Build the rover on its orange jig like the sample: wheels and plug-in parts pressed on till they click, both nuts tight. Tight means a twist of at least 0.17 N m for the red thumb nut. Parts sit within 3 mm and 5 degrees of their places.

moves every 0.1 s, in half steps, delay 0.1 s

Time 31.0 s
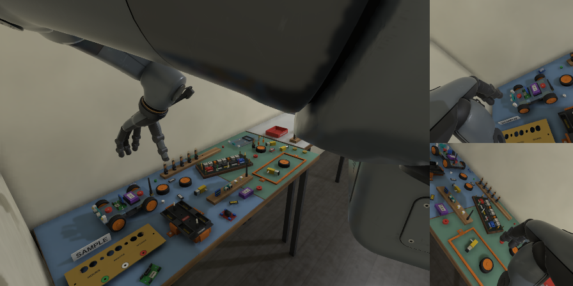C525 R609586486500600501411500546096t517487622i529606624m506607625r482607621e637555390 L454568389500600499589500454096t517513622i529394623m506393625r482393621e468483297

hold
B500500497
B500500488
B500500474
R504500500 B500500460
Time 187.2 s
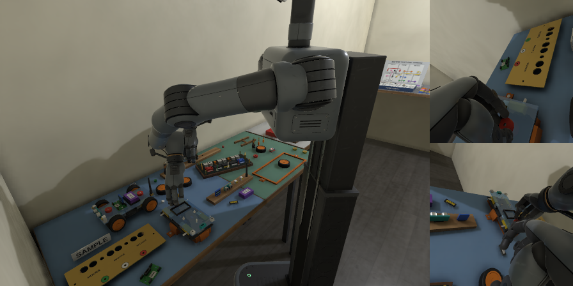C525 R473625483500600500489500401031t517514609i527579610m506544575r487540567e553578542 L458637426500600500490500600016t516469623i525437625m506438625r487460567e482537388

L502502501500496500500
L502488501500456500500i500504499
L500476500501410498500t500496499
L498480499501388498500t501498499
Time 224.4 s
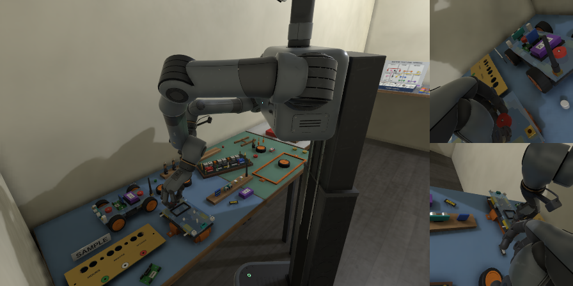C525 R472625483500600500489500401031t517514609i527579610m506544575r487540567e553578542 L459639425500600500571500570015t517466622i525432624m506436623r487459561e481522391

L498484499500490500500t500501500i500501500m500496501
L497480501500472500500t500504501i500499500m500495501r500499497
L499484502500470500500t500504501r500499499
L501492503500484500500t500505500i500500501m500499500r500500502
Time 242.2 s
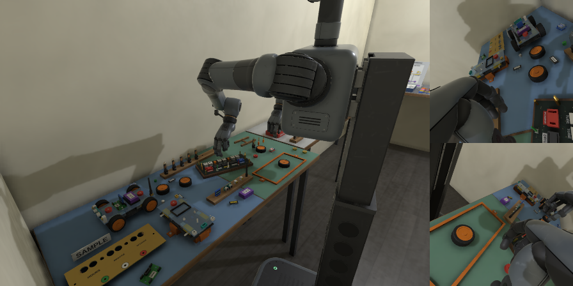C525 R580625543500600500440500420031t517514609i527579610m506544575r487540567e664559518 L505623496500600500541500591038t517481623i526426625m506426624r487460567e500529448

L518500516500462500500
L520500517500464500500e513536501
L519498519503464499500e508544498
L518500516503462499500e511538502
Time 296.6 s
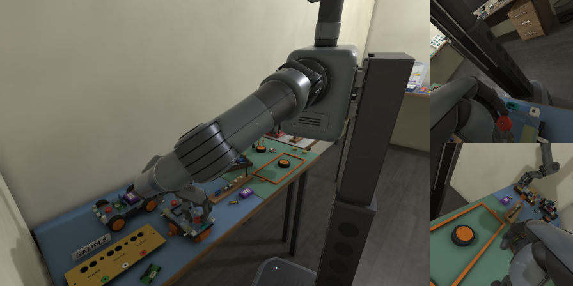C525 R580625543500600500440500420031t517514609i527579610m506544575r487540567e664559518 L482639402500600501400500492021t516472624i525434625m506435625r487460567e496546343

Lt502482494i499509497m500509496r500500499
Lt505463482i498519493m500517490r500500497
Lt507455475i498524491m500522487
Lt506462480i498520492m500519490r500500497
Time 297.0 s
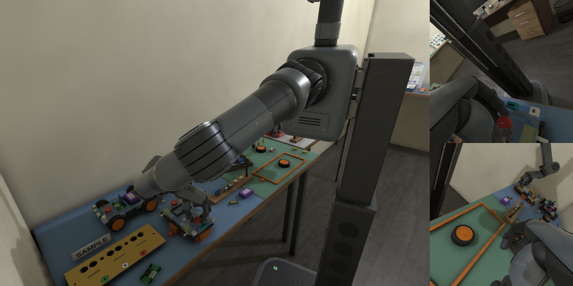C525 R580625543500600500440500420031t517514609i527579610m506544575r487540567e664559518 L482639402500600501400500492015t516468623i525436624m506438624r487460565e496546343

Lt506465483i498520493m500517492r500500497
L503500499r500500497
L502502501500518500500r500500497
L502504501499554502500t506462481i498521492m500519491r500500497
L500504500499566502500t507458476i498523490m500521489
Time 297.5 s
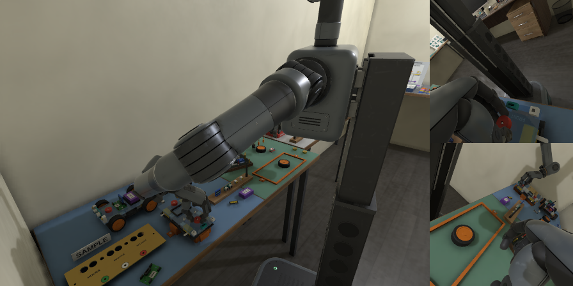C525 R580625543500600500440500420031t517514609i527579610m506544575r487540567e664559518 L482639402500600501400500496015t516468623i525436624m506438624r487460561e496546344

L500504500500540500500t508454472i498526489m500523487r500499498
Lt509452470i498527488m500524486r500499498
L501504498500502500500
Lm500523487r500499499
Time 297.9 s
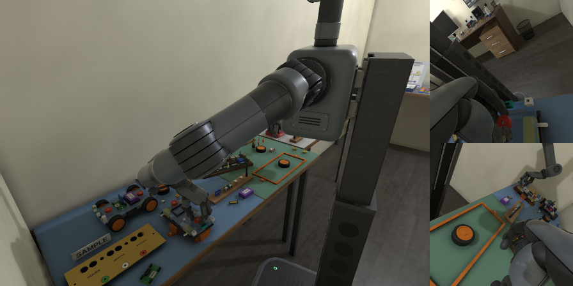C525 R581626543500600500440500420031t517514609i527579610m506544575r487540567e664559518 L482639402501600500403501526014t516468623i525436624m506439624r487459558e493547348

L501504498499516502500
L500504500501546503500
L500504500502554501500
L500504500500532500500
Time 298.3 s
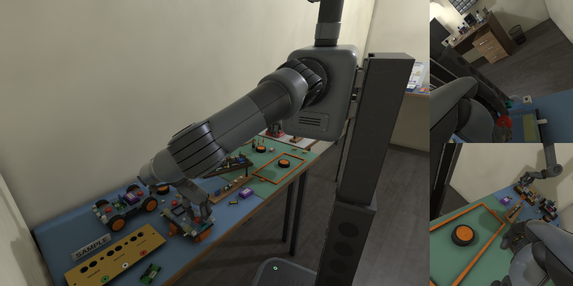C525 R581625543500600500440500420031t517514609i527579610m506544575r487540567e664559518 L482639402500600500408500540014t516468623i525436624m506439624r487458557e491548350

hold
hold
L500504500502532501500
L500504500502560501500
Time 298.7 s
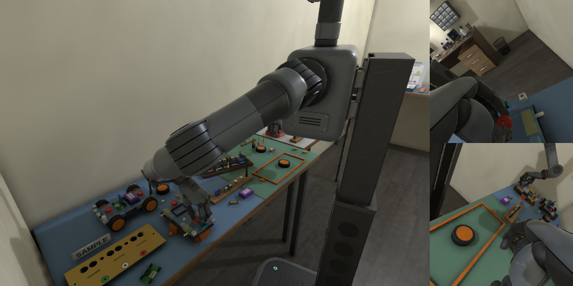C525 R581625543500600500440500420031t517514609i527579610m506544575r487540567e664559518 L482639402501600500415501553014t516468623i525436624m506439624r487458557e490548352

L500504500500546500500
L500504500500518500500
hold
hold
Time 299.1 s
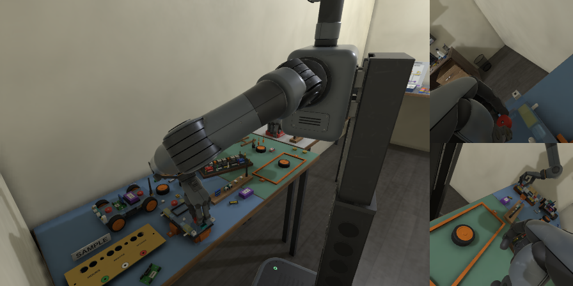C525 R581625543500600500440500420031t517514609i527579610m506544575r487540567e664559518 L482639402501600500433501575014t516468623i525436624m506439624r487458557e488548354

L500504500502532501500
L500504500502558501500
L500504500502546501500
hold
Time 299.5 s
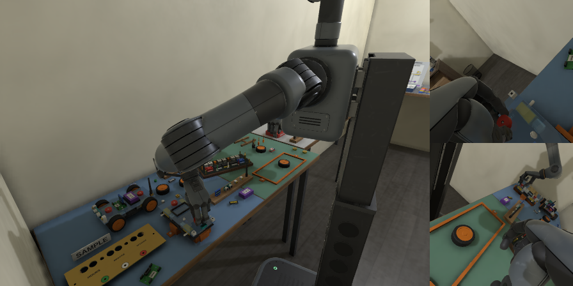C525 R581625543500600500440500420031t517514609i527579610m506544575r487540567e664559518 L482639402501600500450500587014t516468623i525436624m506439624r487458557e488547356

Lt508453470i498528487r500499499
hold
L500504500502506501500
L500504500502534501500
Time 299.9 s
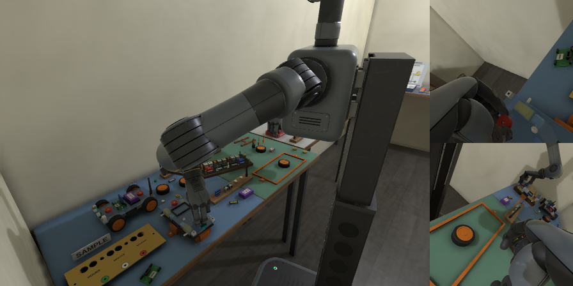C525 R581625543500600500440500420031t517514609i527579610m506544575r487540567e664559518 L482639403501600500457500590013t517467623i525436624m506439624r486457556e487547356

L500504500502556501500
L500504500502544501500
hold
hold
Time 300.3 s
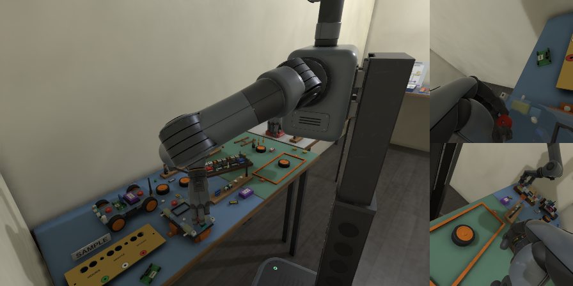C525 R581625543500600500440500420031t517514609i527579610m506544575r487540567e664559518 L482639403501600500483500599013t517467623i525435625m506439624r486457556e486546357

L498504499502476501500
L498504499502454501500
L498504499503464499500
hold
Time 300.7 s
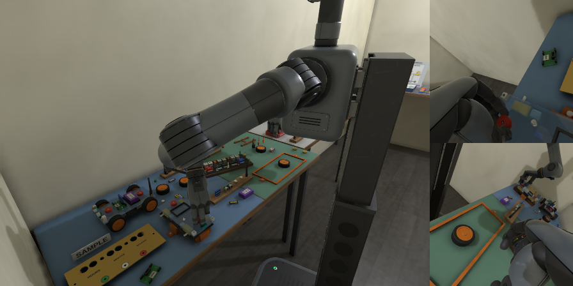C525 R581625543500600500440500420031t517514609i527579610m506544575r487540567e664559518 L482639403500600499469501595013t515467623i525436624m506439624r486457556e487546356

hold
Lt507463481i498522491m500517491
Lt502486496i499508498m500506498
Lt500501500i500499500m500499500
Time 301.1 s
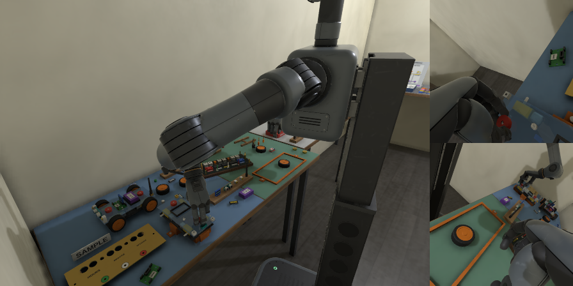C525 R581625543500600500440500420031t517514609i527579610m506544575r487540567e664559518 L482639402501600500464501593014t515468623i525436624m506438624r486457556e487547356

Lt500501500i500499500
L500506500t500501500i500499500m500498500
Lt500501499i500498499m500497500
Lt500506500i500495500m500493501r500501502
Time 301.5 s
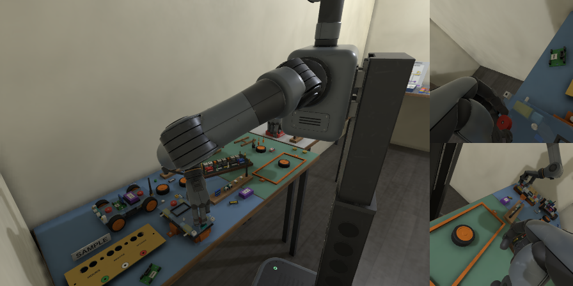C525 R581625543500600500440500420031t517514609i527579610m506544575r487540567e664559518 L482639403501600500463500593019t515470623i525433625m506438624r486457556e487547356

Lt501507500i501494500m500491501r500501505
Lt501504500m500490501r500501505
Lt501501500i500499500m500490502r500501505
L500504496m500490502r500501505
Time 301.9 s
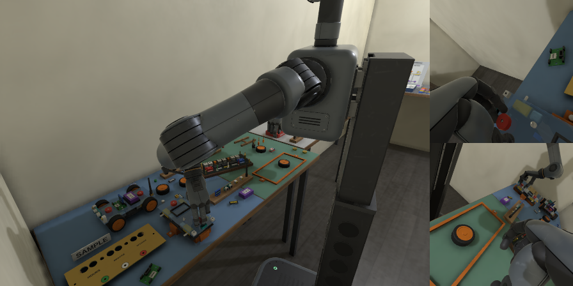C525 R581625543500600500440500420031t517514609i527579610m506544575r487540567e664559518 L482639403501600500463500593029t516476623i526427624m506434623r487458561e487547356

L501498494m500489502r500501505
L501490494499492502500m500489503
L501482494500454500500i500502500
L501478494501412498500i500503500
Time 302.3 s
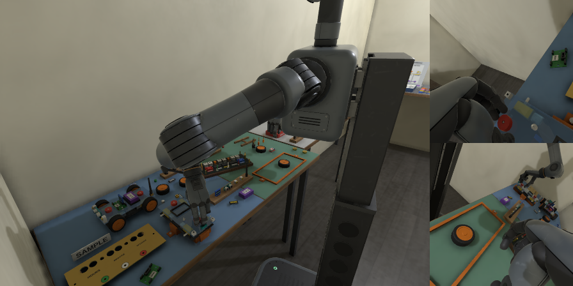C525 R580625543500600500440500420031t517514609i527579610m506544575r487540567e664559518 L482637403500600500458500591032t516476623i526428624m506427624r487459566e487546356

L500484496500390500500m500500501
L499496497500386500500m500507499
L499504497501386498500m500508499
L499508497501394498500
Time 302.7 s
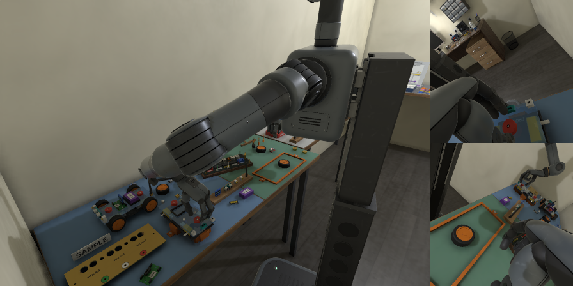C525 R580625543500600500440500420031t517514609i527579610m506544575r487540567e664559518 L482635402500600500406500533030t516476623i526431624m506427625r487459566e491546349

L498506499501432498500
hold
hold
hold
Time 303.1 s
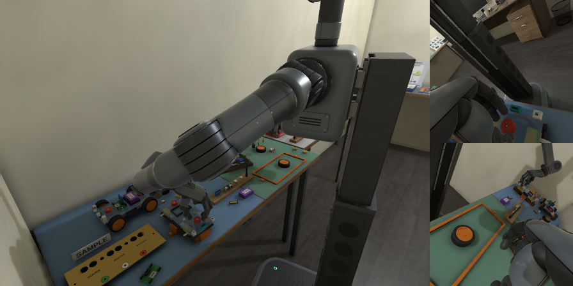C525 R580625542500600500440500420031t517514609i527579610m506544575r487540567e664559518 L482636402501600500400501494029t516476623i526431624m506431625r487459566e496545343

hold
L501508498499498502500
L502516497
L501516498
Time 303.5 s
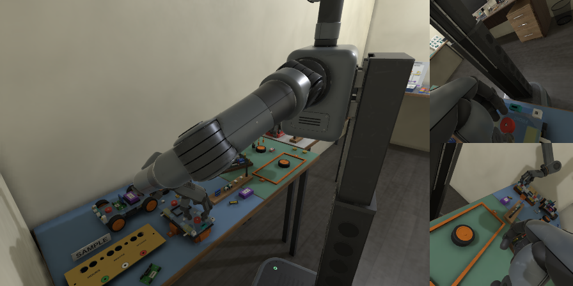C525 R581625543500600500440500420031t517514609i527579610m506544575r487540567e664559518 L482637402500600500400500493029t516476623i526431624m506431625r487459566e496545343

L500510500
hold
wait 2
Lt500497500i500504500m500506499
hold
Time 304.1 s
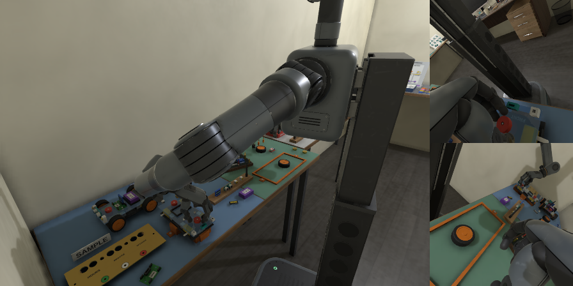C525 R581625543500600500440500420031t517514609i527579610m506544575r487540567e664559518 L482639402500600500400500493028t516476623i525432624m506431625r487459566e496546344

Lt500497500i500504500m500505500
Lt500497500i500504500m500504500
Lt500497500i500504500m500502500
Lt501500500i500500499
Lt502481494i499509497m500509496r500500499
Lt505462483i498519493m500518491r500500497
Lt507452472i498526489m500524486
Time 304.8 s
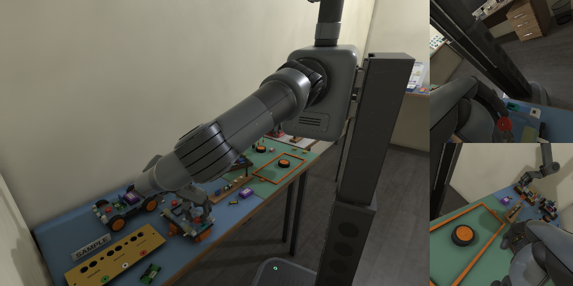C525 R581625543500600500440500420031t517514609i527579610m506544575r487540567e664559518 L482639402500600500400500493018t517471623i525437624m506438624r487459566e496546343

L500500500r500500497
Lt508453472i498527488m500525486r500500497
Lr500500497
L500502500499522502500r500500497
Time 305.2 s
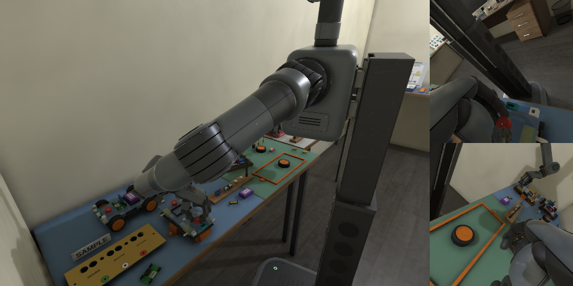C525 R580625543500600500440500420031t517514609i527579610m506544575r487540567e664559518 L482639402500600500400500493014t516469622i525438624m506439624r487459562e496546344

L499504502499558502500
L499504502500564500500r500499497
L499504502500536500500
hold
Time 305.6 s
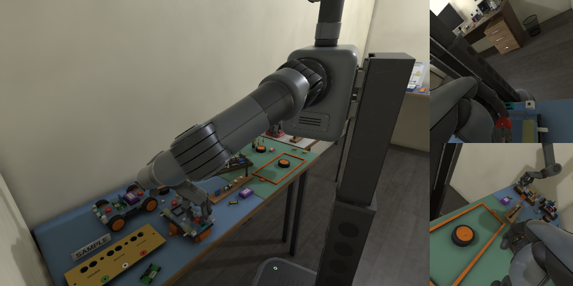C525 R581625543500600500440500420031t517514609i527579610m506544575r487540567e664559518 L482639402500600500403500523014t515469623i525438624m506439624r487459559e493547348

Lr500499499
hold
L500504500500516500500
L500504500500548500500
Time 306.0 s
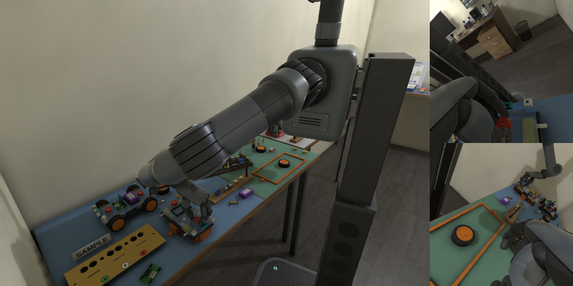C525 R581625543500600500440500420031t517514609i527579610m506544575r487540567e664559518 L482639402500600500404500528014t515469623i525438624m506439624r486458557e493548348

L500504500499552502500
L500502500499530502500
hold
L500504500
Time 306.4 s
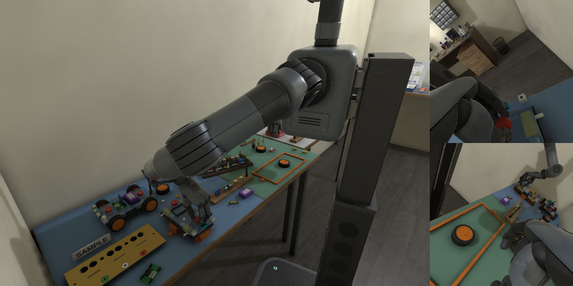C525 R581625543500600500440500420031t517514609i527579610m506544575r487540567e664559518 L482639402500600500416500554014t515469623i525438624m506439624r486458557e490548351

hold
L500504500500516500500
L500504500500546500500
L500504500500552500500
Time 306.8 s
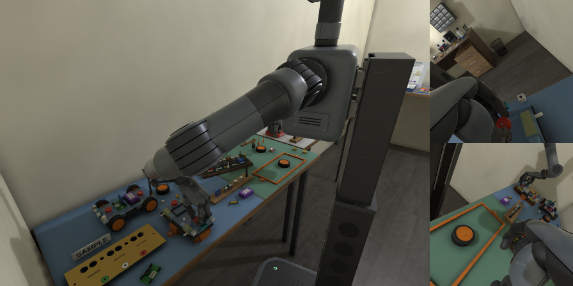C525 R581625543500600500440500420031t517514609i527579610m506544575r487540567e664559518 L482639402500600500418500558014t515469623i525438624m506439624r486458557e490548352

L500502500500530500500
hold
hold
L500504500499532502500
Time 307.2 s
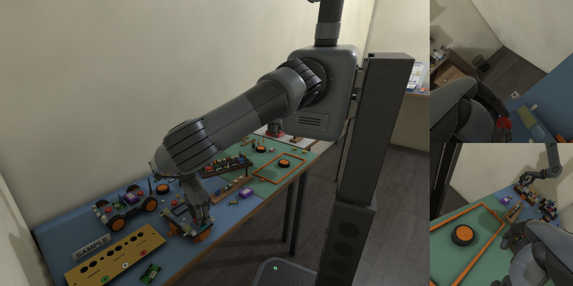C525 R581625543500600500440500420031t517514609i527579610m506544575r487540567e664559518 L482639402500600500434500575014t515469623i525438624m506439624r486458557e489548354

L502504501499560502500
L500504500500546500500t510453471
L500504500
L500504500502504501500
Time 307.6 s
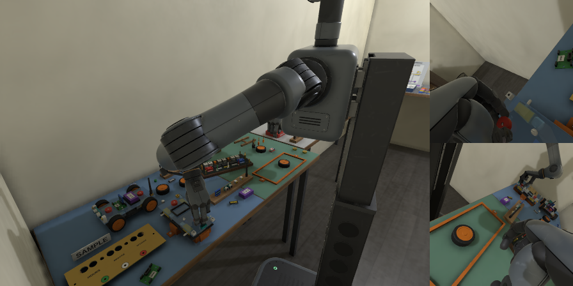C525 R581625543500600500440500420031t517514609i527579610m506544575r487540567e664559518 L482639402500600499457501590014t517469623i525438624m506439624r486458557e487547356

hold
L501504498502506501500
L500504500502532501500
L500504500502554501500
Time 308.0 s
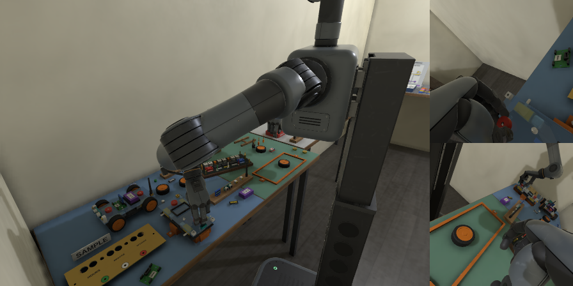C525 R581625543500600500440500420031t517514609i527579610m506544575r487540567e664559518 L482639402500600500460500592014t518469623i525438624m506440624r486458557e487547356

L500504500501542503500i498528486m500523487
L500504500501518503500
hold
hold
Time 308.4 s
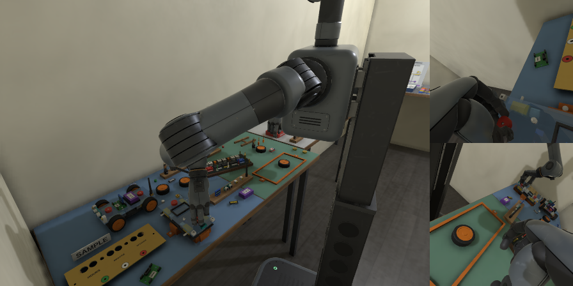C525 R581625543500600500440500420031t517514609i527579610m506544575r487540567e664559518 L482639402499600499486500599014t518469623i525437624m506440624r486458557e486546356

L500504500500532500500
L501504498500560500500
L500504500502546501500
hold
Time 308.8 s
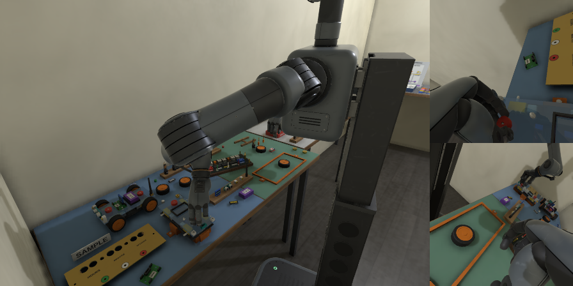C525 R581625543500600500440500420031t517514609i527579610m506544575r487540567e664559518 L482639402500600499507501600014t518469623i525438624m506440624r486458557e486544357

hold
Lt506453472i498527487
L500502500501506498500
L501502498500532500500
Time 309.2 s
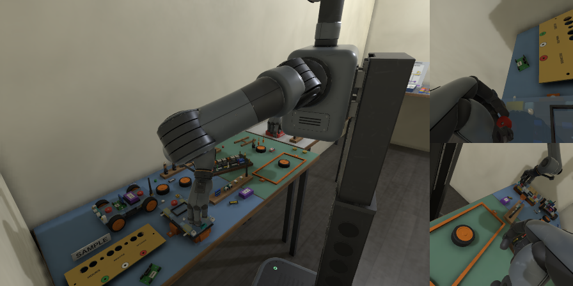C525 R581625543500600500440500420031t517514609i527579610m506544575r487540567e664559518 L482639402499600500515500599014t517469623i525438624m506439624r486458557e486544356

L503504499500556500500
L503502499500544500500
hold
hold
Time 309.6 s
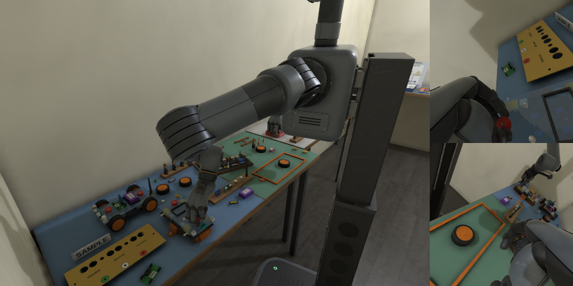C525 R581625543500600500440500420031t517514609i527579610m506544575r487540567e664559518 L482639402499600500541500591014t516469623i525438624m506439624r486458557e486541355

hold
L501504498500532500500
L503502499500558500500
L503502499500546500500
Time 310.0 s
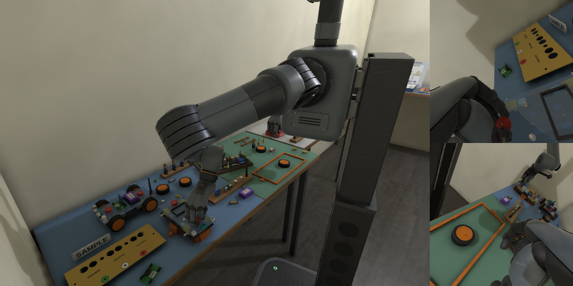C525 R580625543500600500440500420031t517514609i527579610m506544575r487540567e664559518 L482639402499600500550501587014t515469622i525438624m506439624r486458557e486540355

hold
hold
hold
L501502498500530500500e501484494
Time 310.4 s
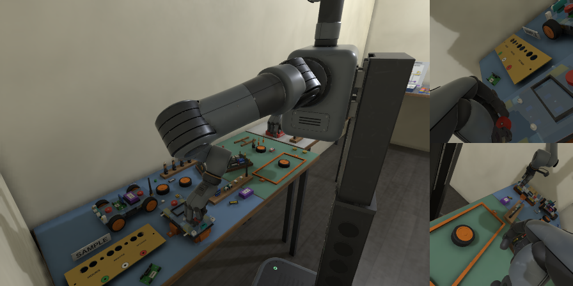C525 R580625543500600500440500420031t517514609i527579610m506544575r487540567e664559518 L482639402499600500567501575014t515469622i525438624m506439624r486458557e487538353

L501502498500556500500
L503502499500542500500
L501502498501516498500
L501502498
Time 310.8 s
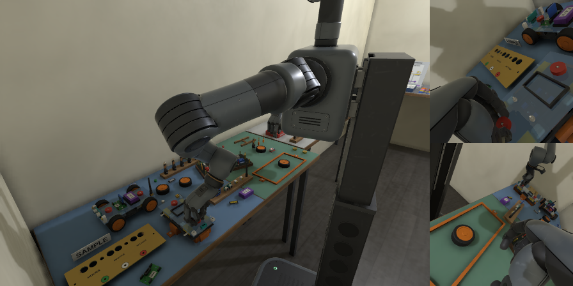C525 R581625543500600500440500420031t517514609i527579610m506544575r487540567e664559518 L482639402499600500583501555014t515469622i525438624m506439624r486458557e487535351

hold
L501502498500496500500
L501504498500474500500
L500504500500456500500t510453472i498527487m500525486
